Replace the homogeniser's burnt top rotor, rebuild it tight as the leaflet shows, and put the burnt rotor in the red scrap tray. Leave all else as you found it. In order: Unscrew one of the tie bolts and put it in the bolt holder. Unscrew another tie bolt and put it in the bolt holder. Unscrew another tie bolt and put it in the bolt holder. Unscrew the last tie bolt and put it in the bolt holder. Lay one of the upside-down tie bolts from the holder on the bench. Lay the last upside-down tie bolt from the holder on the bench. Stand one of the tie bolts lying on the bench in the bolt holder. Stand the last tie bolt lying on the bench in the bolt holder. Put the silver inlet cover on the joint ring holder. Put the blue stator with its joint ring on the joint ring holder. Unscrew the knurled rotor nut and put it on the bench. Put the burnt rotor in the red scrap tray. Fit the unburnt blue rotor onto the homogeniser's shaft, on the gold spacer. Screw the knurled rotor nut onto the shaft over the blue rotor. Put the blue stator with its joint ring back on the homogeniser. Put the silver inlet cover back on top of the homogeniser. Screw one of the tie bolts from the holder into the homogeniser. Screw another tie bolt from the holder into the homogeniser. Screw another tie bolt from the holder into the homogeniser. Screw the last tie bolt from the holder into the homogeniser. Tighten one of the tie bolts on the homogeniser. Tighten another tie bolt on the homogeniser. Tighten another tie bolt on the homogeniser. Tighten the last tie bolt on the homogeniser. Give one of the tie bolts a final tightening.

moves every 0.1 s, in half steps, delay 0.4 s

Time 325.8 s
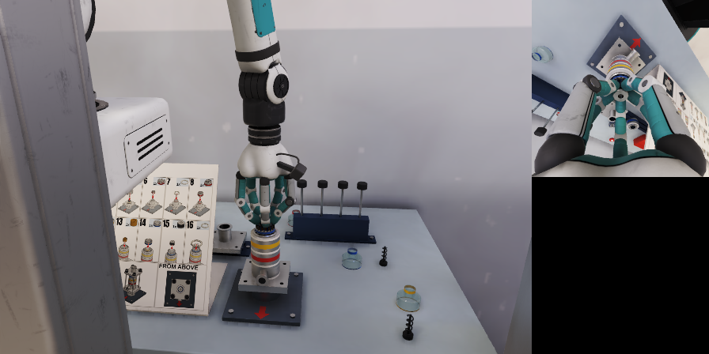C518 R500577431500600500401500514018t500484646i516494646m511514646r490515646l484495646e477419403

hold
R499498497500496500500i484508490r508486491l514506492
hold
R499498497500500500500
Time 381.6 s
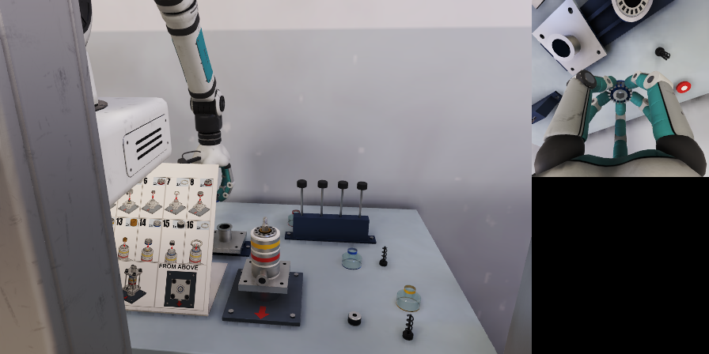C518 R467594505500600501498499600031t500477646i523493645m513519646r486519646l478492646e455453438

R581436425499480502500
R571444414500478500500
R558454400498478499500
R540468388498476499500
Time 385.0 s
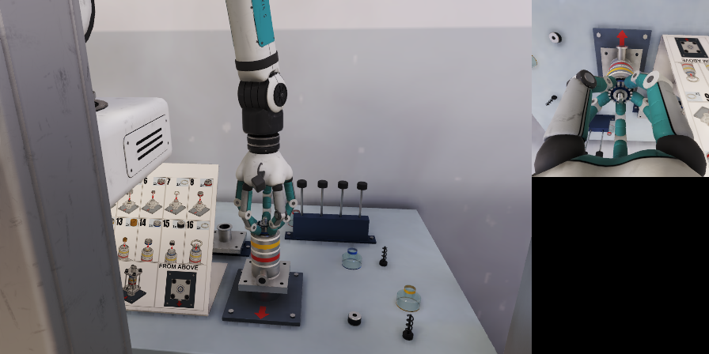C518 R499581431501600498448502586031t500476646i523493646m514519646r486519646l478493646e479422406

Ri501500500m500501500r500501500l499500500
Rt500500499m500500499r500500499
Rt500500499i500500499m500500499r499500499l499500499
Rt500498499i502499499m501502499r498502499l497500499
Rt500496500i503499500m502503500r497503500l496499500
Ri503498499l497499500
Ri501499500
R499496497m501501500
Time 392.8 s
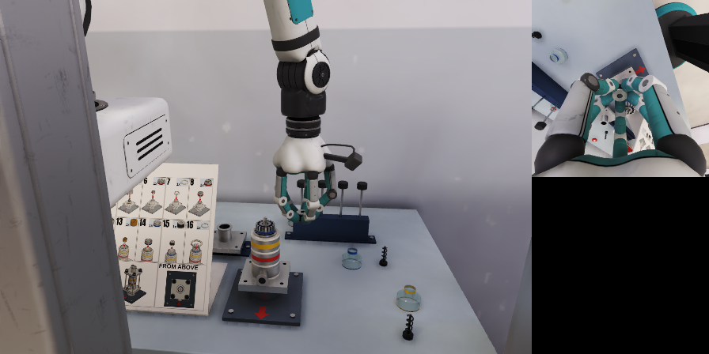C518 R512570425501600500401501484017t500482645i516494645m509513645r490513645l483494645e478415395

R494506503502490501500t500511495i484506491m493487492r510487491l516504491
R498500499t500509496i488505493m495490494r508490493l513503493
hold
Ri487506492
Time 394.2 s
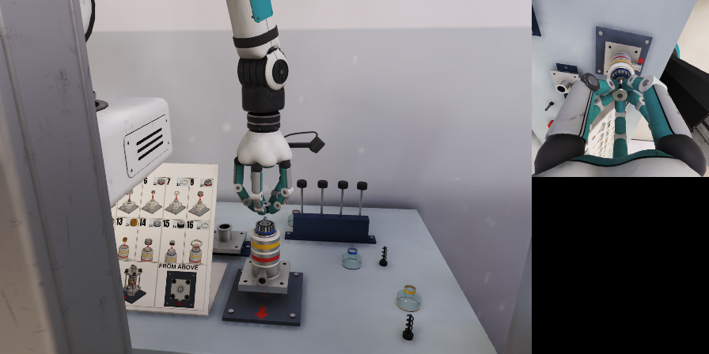C518 R499572431500600500422500437018t500482645i516494646m510513645r490513645l483494645e474415399

R499500497
R497512496499500497500
R497522496500500496500
R496524498m495489493r507489493l512502494
R499518497
hold
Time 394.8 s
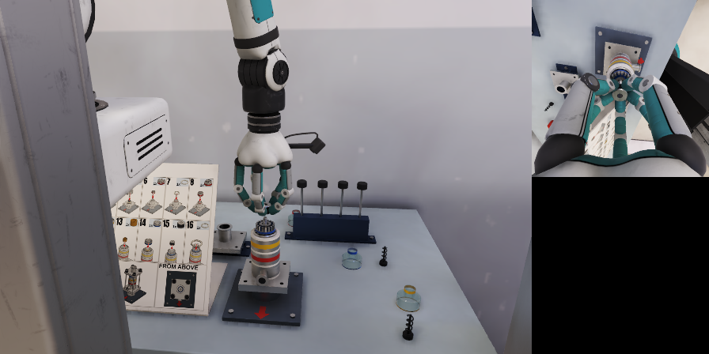C518 R499573431501600500422501437018t500482645i516494646m510513645r490513645l483494645e475416400

Rt500510495
Rt500511494i484506491m493488493r508488492l515503492
Ri485506491m494489493l513503492
R498500499500508500500t500513493i482507489m492486491r509486491l516504491
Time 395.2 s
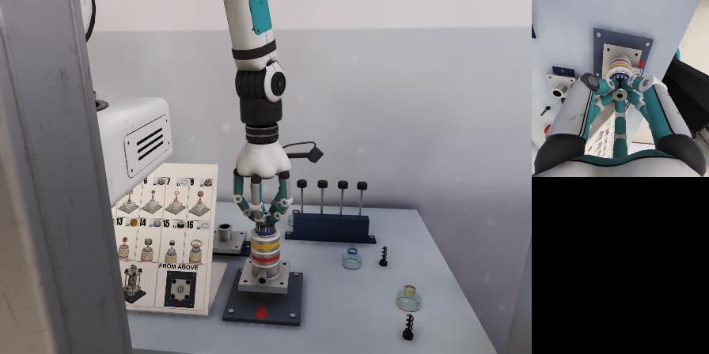C518 R499577431502600500422502437018t500482645i516494646m510513645r490513645l483494645e476418402

R499500497499546502500t500514492i480508487m490484489r510484489l518505489
R499500497500588504500l518504489
R499500497501606503500
R499500497502608501500m491485490
R499500497500608500500
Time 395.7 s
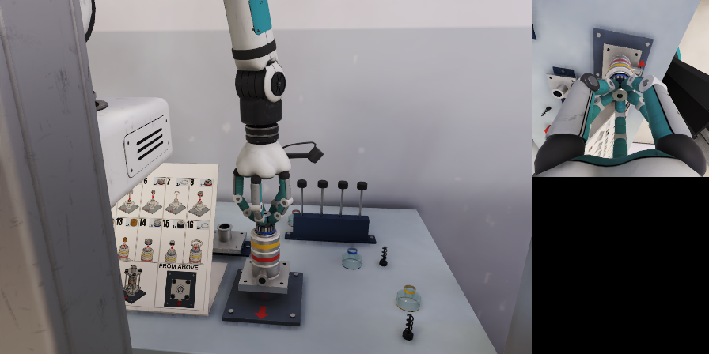C518 R499577431502600500418502442017t500482645i516494646m510513645r490513645l483494645e476419403

R499500497500608500500
R499500497500608500500
R499500497500608500500
R499500497500608500500
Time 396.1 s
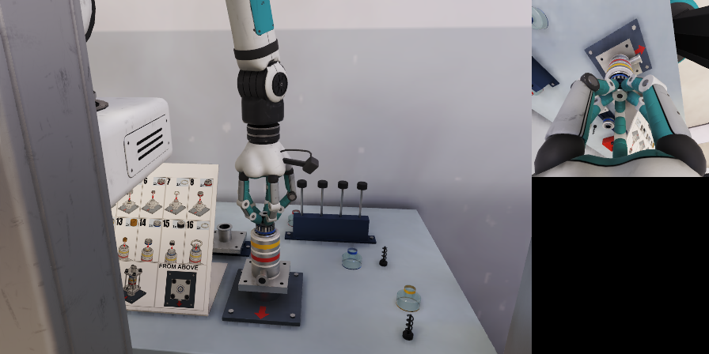C518 R499577431500600500401500515017t500482645i516494645m509513645r490513645l483494645e477419402

R500500496502608501500
R500500496502608501500
R497500496500608500500
R497500496500608500500
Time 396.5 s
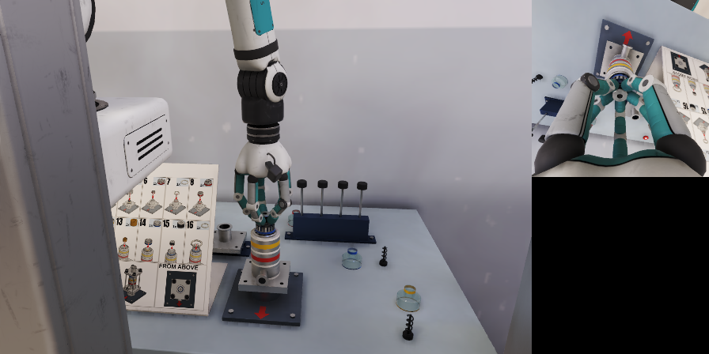C518 R499577431500600500442500581017t500483645i516494645m509513645r490513645l483494645e477419403

R498500495500608500500
R498500495500608500500
R497500496500608500500
R497500496502608501500
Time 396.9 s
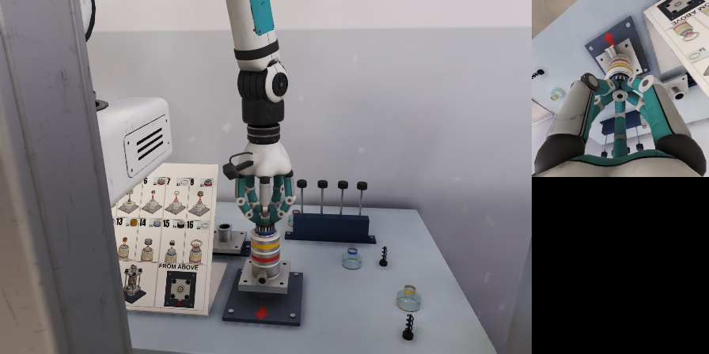C518 R499577431500600500517500599017t500483645i516495645m509513645r490513645l483494645e477419403

R497500496502608501500
R497500496499608502500
R497500496499608502500
R497500496500608500500
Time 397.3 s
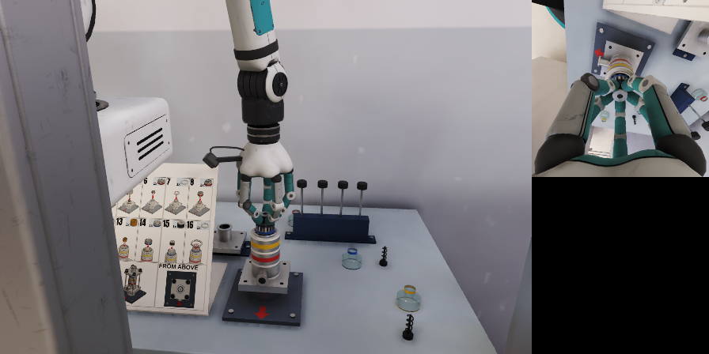C518 R499577431501600500582499557017t500483645i516495645m509513645r490513645l483494645e477419403

R497500496500608500500
R497500496500608500500
R497500496500608500500
R497498496500608500500
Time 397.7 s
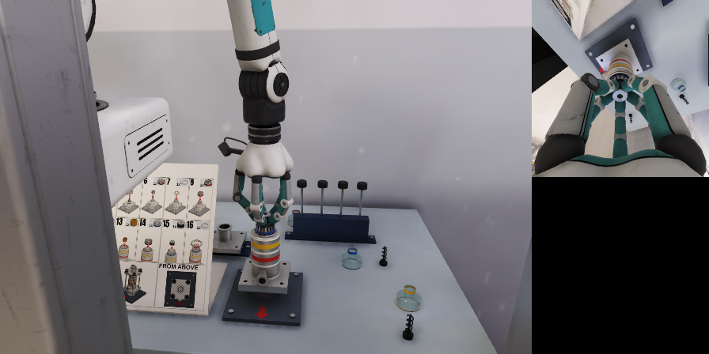C518 R500577431500600500598500481017t500483645i516495645m510513645r490513645l483494645e477419403

R497498496500608500500
R496500498500608500500
R496498498500608500500
R496498498500608500500
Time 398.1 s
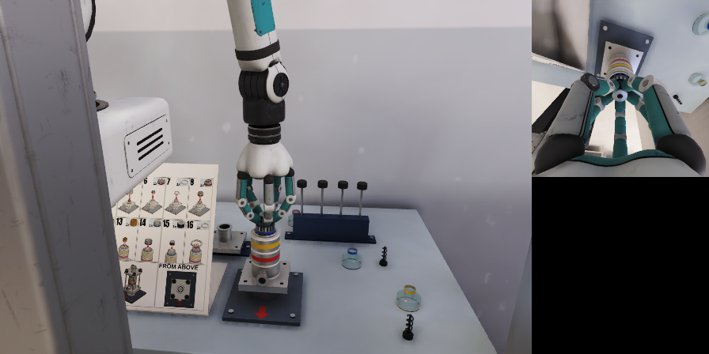C518 R500577431500600500563500422017t500483645i516495645m510513645r490513645l483494645e477419403

R496498498500578500500
R496498498500534500500
hold
hold
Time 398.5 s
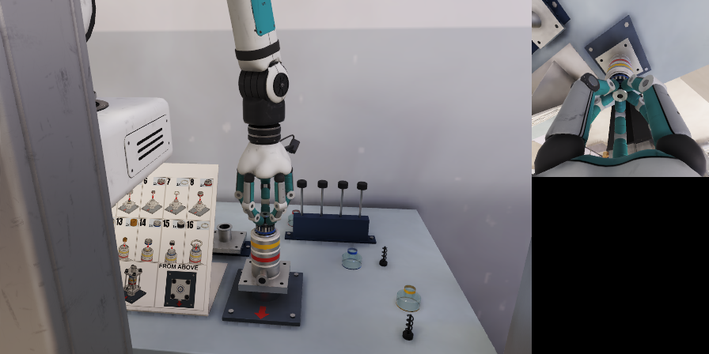C518 R499577431500600500478500402017t500483645i516494646m510513645r490513645l483494645e477419403

R496498498500496500500t500509495i487506493m494489494r507489493l512502494
R496498498500494500500t500502499i497501499m499497499r502497499l503501499
R498498499500490500500t500499500i500500499m500501500r500501500l499500500
R498498499500486500500i500500499
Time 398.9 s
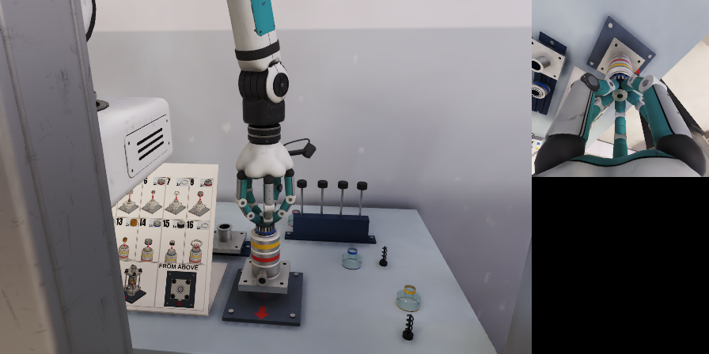C518 R499577431500600500455500411017t500483645i516494646m510513645r490513645l483494645e477419403

R500498500500476500500t500500499i500500499m500500499r499501499l499500499
R501498498500462500500t500499499m501500499
R501498498502434501500t500498500i501499500m502501500r499502500l498499500
R501498498502410501500t500498500i502499500m502501500r499502500
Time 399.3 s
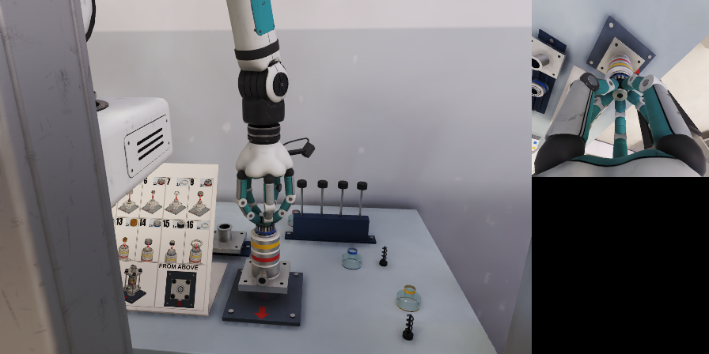C518 R499577431500600500458500409020t500481646i517494646m510514646r490514646l482494646e477419403

R498498499500398500500t500499500m501501500
R498498499501396498500i502499500m501502500r499502500
R499500497500396500500t500499501i502499501r499502501l498500501
R502500496500396500500t500498501i502499501m501502501r499502501
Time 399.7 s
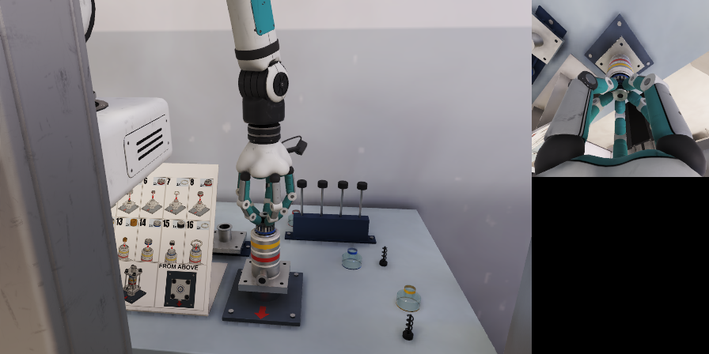C518 R499577431500600500495500400024t500479645i519494646m512516645r488516646l481493645e477419402

R501498498500396500500t500498501m501502501r499502501l498500501
R499498497500396500500i501500500
R499498497500396500500i501500500
R499498497500396500500
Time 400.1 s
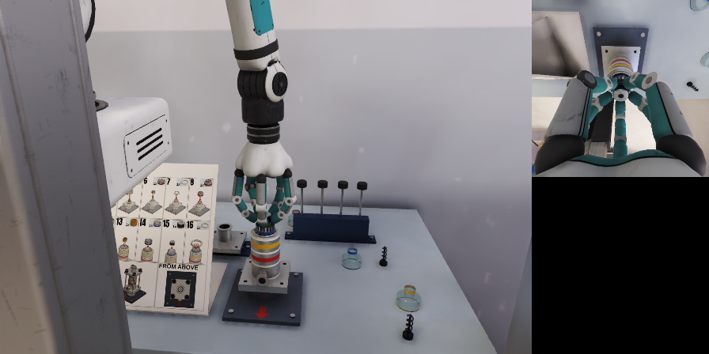C518 R499577431500600500566500425028t500478646i521493646m513518646r487518646l479493646e477419403

R501498498500396500500
R501498498500396500500
R501500498500398500500
R498500499500398500500
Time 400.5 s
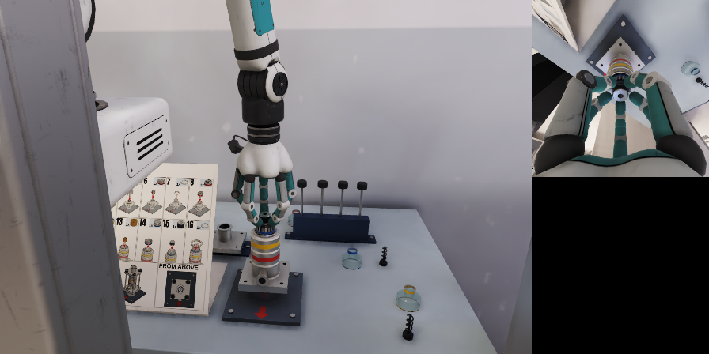C518 R499577431500600500598500482031t500477646i522492647m514519646r487519646l478493646e477419403

R498498499500396500500
R499498497500396500500
R499498497500396500500
R499498497500396500500
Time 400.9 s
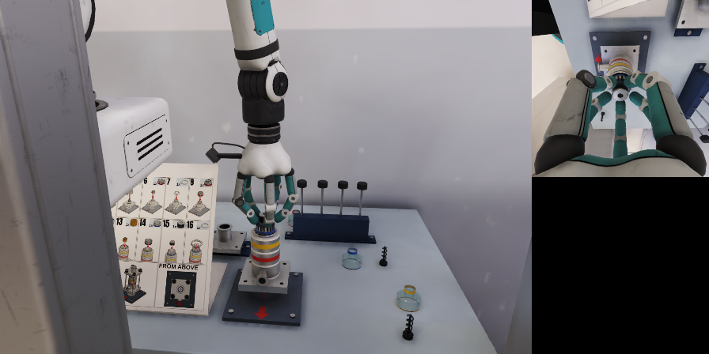C518 R500577431500600500583500555031t500477646i522492647m514519646r486519647l478493646e477419403

R499498497500396500500
R501500498500396500500
R501500498500396500500
R499498497500396500500
